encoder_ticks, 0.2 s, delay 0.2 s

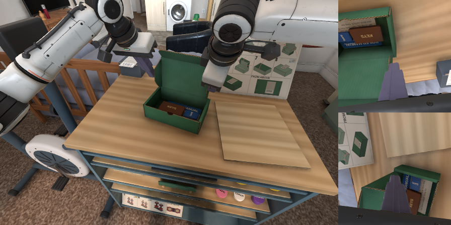R joints 109 24 -97 96 77 -84 4, 571 -95 151, 50 -8 -86, -80 34 -49, 0. L joints 78 25 -53 80 63 -89 27, 645 116 152, 45 -24 -86, 32 94 -10, 0. Torso joints 279. Base. Head 5 44. Camera 151 7 432, 72 6 -69, 9 -100 0
3286,2324,941,3145,2924,1091,2093,0,2938,2337,1442,2962,2762,1034,2357,0,279,0,0,2048,2106,2547

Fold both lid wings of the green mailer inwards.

3282,2325,947,3144,2922,1090,2090,0,2938,2333,1446,2957,2765,1032,2354,0,279,0,0,2048,2105,2547
